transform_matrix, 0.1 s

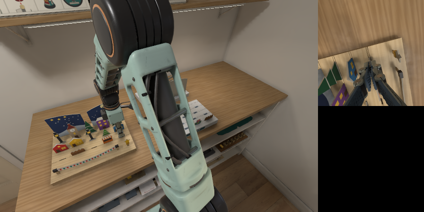R 465 74 59, 0 0 -100, -100 0 0, 2. Base. Head -27 43. Camera -6 97 636, 66 -33 -68, -45 -89 0
matrix: -0.002 -1.000 -0.003 0.465 -1.000 0.002 0.000 0.074 0.000 0.003 -1.000 0.059; gripper: 0.002
base: 0.000 0.000 0.000
head: -0.469 0.746

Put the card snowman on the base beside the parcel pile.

matrix: -0.002 -1.000 -0.003 0.465 -1.000 0.002 0.000 0.074 0.000 0.003 -1.000 0.063; gripper: 0.000
head: -0.466 0.745
